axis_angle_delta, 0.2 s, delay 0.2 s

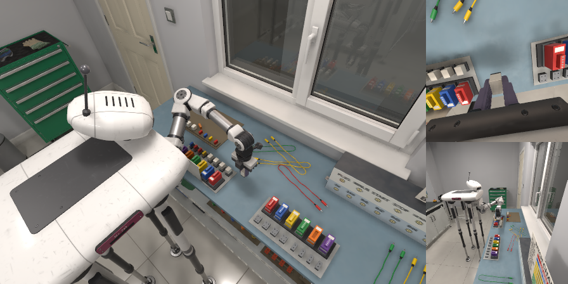R 521 -177 159, 0 1 -100, -2 -100 -1, 21. Base. Camera 6 -587 1127, 43 51 -75, 67 -73 -10

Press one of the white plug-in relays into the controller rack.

position: -6.4 -10.3 -2.1; rotation: -0.55 0.51 0.66 0.8; gripper: 0.0
base: 0.0 0.0 0.0
